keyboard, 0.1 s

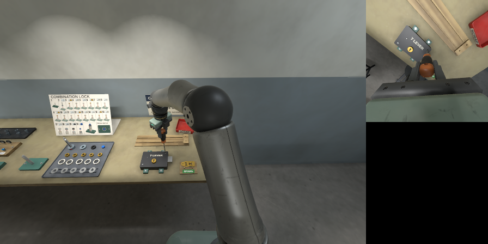R -111 537 524, -2 100 1, 64 0 77, 31. Camera 750, 0 65 76, 100 0 0

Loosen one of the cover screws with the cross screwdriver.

> f1 q10 x8
